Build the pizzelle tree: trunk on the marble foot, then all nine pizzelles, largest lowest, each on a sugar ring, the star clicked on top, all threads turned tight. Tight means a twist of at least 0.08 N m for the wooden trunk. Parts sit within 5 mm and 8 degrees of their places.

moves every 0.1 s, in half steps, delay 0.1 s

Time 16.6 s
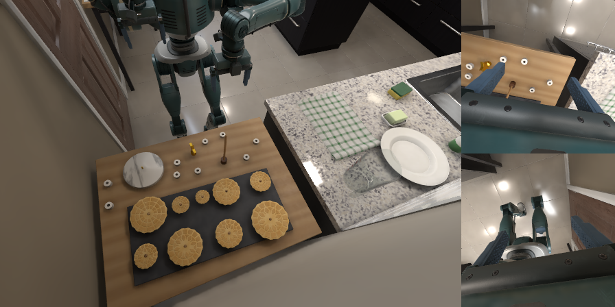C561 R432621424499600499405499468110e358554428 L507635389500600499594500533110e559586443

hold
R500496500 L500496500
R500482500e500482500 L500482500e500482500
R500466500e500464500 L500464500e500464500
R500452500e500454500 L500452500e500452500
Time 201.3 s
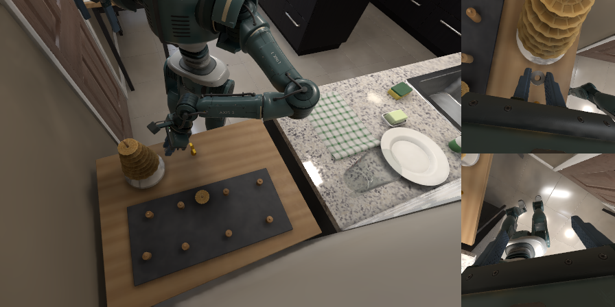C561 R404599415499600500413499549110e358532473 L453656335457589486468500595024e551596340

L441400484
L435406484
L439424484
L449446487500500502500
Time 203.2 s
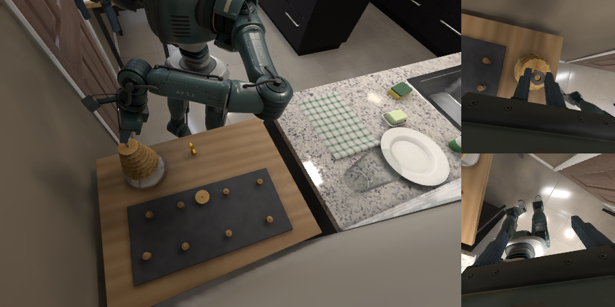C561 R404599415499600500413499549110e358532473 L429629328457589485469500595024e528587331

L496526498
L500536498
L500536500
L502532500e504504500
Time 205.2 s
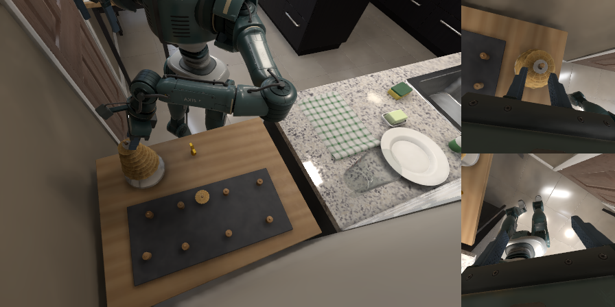C561 R404599415499600500413499549110e358532473 L435636329457589484467501594042e532589332

L593548453489468515500
L588556446487466515500
L586562442487466515500
L586564442487466515500
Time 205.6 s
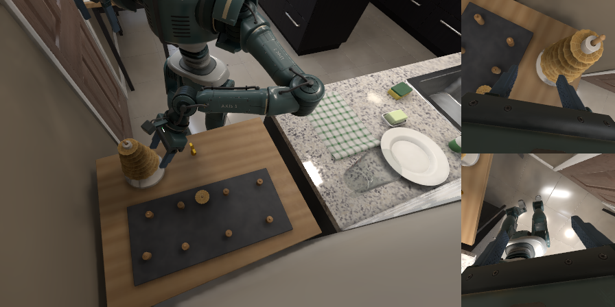C561 R404599415499600500413499549110e358532473 L454645319453582466446504584068e552593341

L584566444487466515500
L584568442487466515500
L582566444487468515500
L580566445489468515500
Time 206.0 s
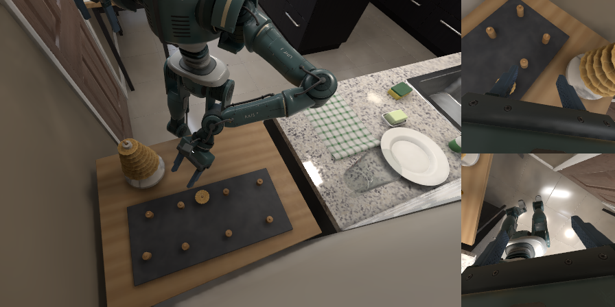C561 R404599415499600500413499549110e358532473 L471659307455572448427503568068e565597351

L565560456489472513500
L547548466491478509500
L524528480495488506500
hold
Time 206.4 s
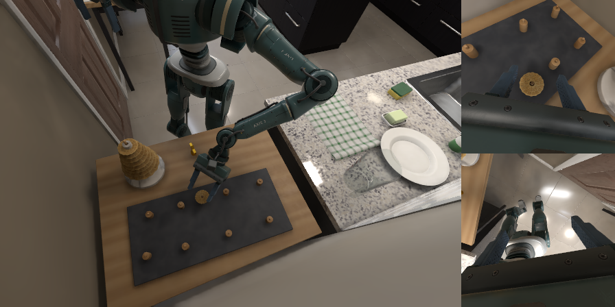C561 R404599415499600500413499549110e358532473 L483670298459565436416500554068e569600355

L500500500
hold
L500504500
L500524500
L500544502
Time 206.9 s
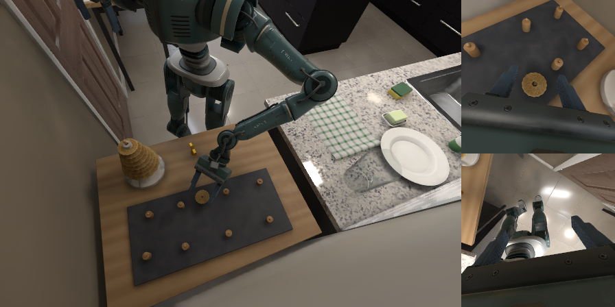C561 R404599415499600500413499549110e358532473 L483671298459564435415500553068e569601355

L502542500
L502526500500498500478
L500510500
L500504500
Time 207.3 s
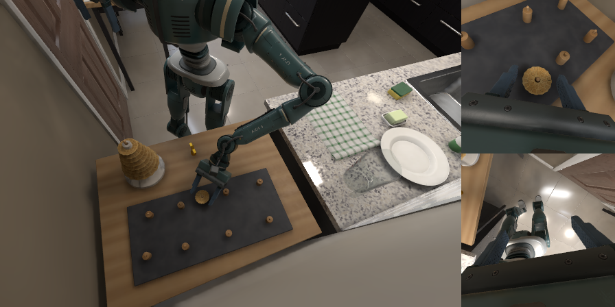C561 R404599415499600500413499549110e358532473 L484678298459564435415500553064e567604354

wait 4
L500502500
hold
hold
L498474502500504500500
L491444505500508500500
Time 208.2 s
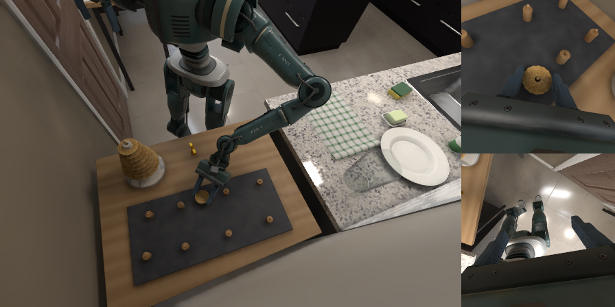C561 R404599416499600500413499549110e358532473 L484679298460564435415500553049e567605354

L473418511498516500500
L454410522500524500500
L435408530500528500500
L428416535500528500500
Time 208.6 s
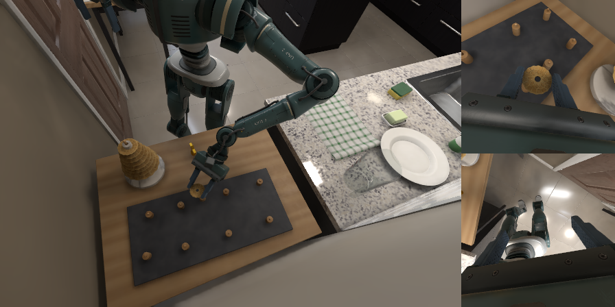C561 R404599415499600500413499549110e358532473 L479664301453564439421500561049e569598355

L422422539500530500500e480482478
L418426538500528500500
L416430540500528502500
L413436544500528502500
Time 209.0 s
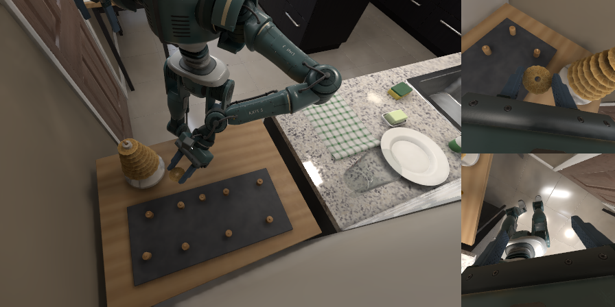C561 R404599415499600500413499549110e358532473 L463648309442564450435501576049e566594351

L413438544500528500500
L411442546502528500500
L407446547502528500500
L407458547500528502500
